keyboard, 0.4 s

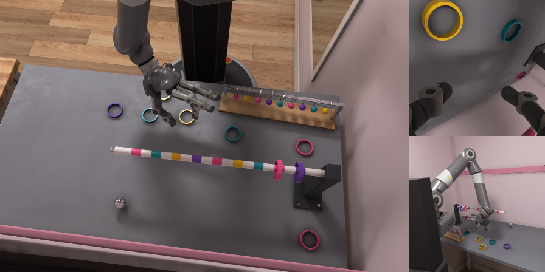R -72 873 425, 48 69 -54, 83 -56 1, 67, tips 0 -46 176, 30 124 157, 0 44 178, -30 124 157. Base. Camera 1784, 0 92 38, 100 0 0

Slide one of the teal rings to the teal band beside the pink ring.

> a79 f31 w52 k3 q4 j20
